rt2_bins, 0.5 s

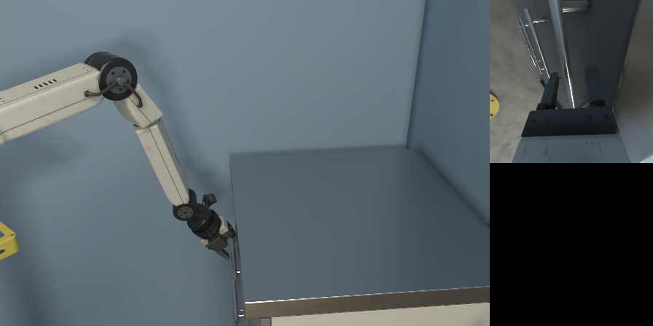R 644 -121 748, 51 -27 -82, 59 -58 56, 40. Camera -64 -793 1464, 67 59 -44, 66 -76 -2

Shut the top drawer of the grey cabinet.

0 87 155 175 128 128 128 106
